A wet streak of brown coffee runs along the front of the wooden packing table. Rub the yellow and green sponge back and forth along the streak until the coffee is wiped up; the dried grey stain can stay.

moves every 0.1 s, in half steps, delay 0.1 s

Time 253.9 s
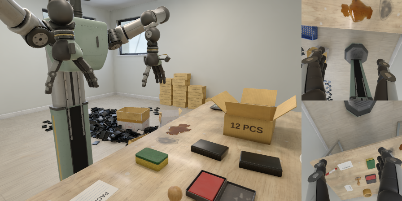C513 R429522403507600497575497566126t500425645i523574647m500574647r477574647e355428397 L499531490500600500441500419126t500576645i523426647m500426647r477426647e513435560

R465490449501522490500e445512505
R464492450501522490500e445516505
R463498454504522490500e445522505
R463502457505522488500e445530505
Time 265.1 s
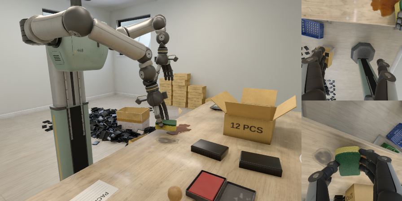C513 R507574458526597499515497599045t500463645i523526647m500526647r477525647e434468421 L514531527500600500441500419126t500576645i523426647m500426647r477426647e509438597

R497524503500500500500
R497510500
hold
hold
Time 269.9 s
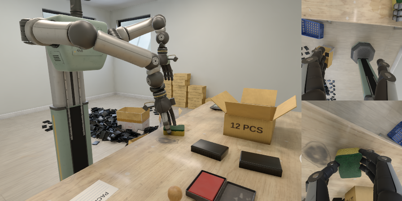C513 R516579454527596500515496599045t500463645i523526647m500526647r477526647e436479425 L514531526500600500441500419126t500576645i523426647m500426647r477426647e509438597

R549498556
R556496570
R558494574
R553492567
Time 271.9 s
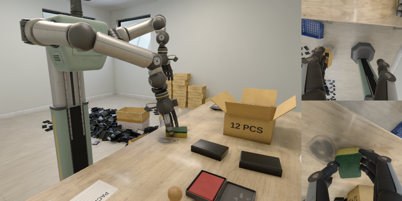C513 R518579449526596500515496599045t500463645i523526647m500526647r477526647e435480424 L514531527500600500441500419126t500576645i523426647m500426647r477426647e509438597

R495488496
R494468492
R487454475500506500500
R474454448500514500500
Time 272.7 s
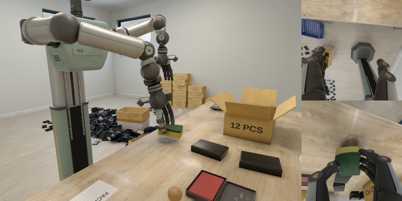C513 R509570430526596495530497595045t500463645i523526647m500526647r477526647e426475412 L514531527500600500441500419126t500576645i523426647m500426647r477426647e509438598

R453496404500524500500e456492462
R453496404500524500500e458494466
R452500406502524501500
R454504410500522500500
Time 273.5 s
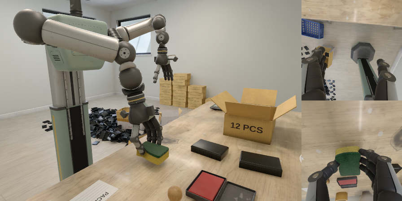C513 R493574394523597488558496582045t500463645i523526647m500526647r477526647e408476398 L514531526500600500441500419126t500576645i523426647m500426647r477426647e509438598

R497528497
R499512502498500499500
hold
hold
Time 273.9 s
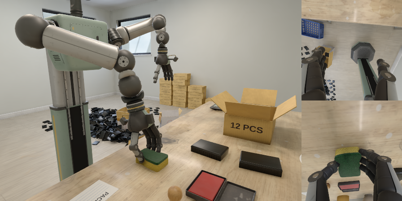C513 R493579393523597488558496581045t500463645i523526647m500526647r477526647e408479399 L514531527500600500441500419126t500576645i523426647m500426647r477426647e509438598

R497500500
Rt500501501i500501501m500501501r500502501
R497498500t500488503i500517503m500517503r500518503
R497496500t500476502i500534501m500535501r500535501
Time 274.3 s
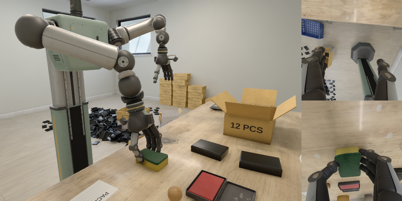C513 R493579393523596488558496581046t500462645i523526647m500527647r477526647e408479399 L514531526500600500441500419126t500576645i523426647m500426647r477426647e509438597

R497496500t500473500i500533499m500533499r500533499
Rt500478498i500528497m500527497r500527497
R499494502t500484497i500515497
R499482502
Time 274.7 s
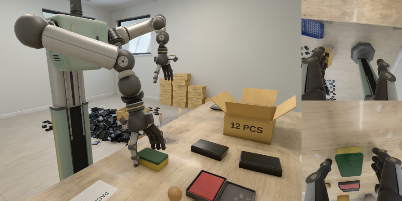C513 R493578393523597488558496581105t500438647i523560649m500561648r477560648e407479399 L514531526500600500441500419126t500576645i523426647m500426647r477426647e509438597

R497462500m500503499
R492440503
R482422508t500499500e486456488
R469414518
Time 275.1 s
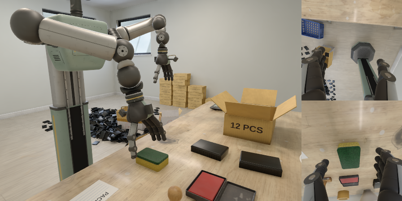C513 R492569394523596488558496581120t500430645i523567647m500568647r477567647e406475397 L514531526500600500441500419126t500576645i523426647m500426647r477426647e509438598

R456422526t500501500
R455438527t500501500
R465456522
R478474513
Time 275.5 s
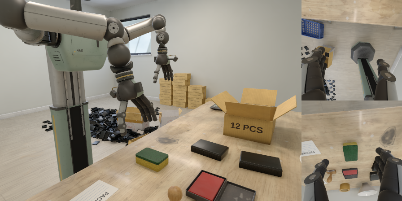C513 R484553399524596487558496581119t500431645i523568647m500568647r477567647e398466393 L514531527500600500441500419126t500576645i523426647m500426647r477426647e509438598

hold
R499498502
hold
hold
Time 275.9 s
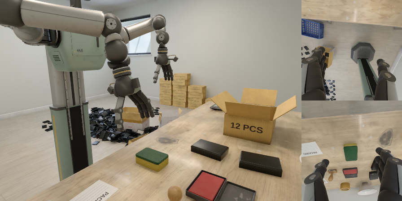C513 R482551399523596488558496581119t500431645i523568647m500568647r477567647e396465392 L514531526500600500441500419126t500576645i523426647m500426647r477426647e509438597

hold
hold
hold
hold
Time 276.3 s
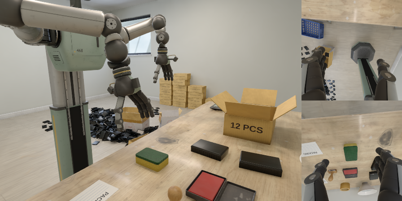C513 R482551400523596488558496581119t500431645i523568647m500568647r477567647e396465392 L514531526500600500441500419126t500576645i523426647m500426647r477426647e509438598

hold
hold
hold
hold
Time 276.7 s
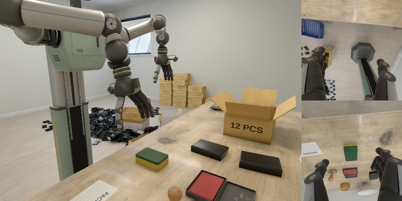C513 R482551400523596488558496581119t500431645i523568647m500568647r477567647e396465392 L514531526500600500441500419126t500576645i523426647m500426647r477426647e509438598

hold
hold
hold
hold
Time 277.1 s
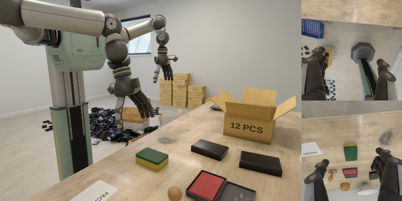C513 R482551400523596488558496581119t500431645i523568647m500568647r477567647e396465392 L514531526500600500441500419126t500576645i523426647m500426647r477426647e509438598

done
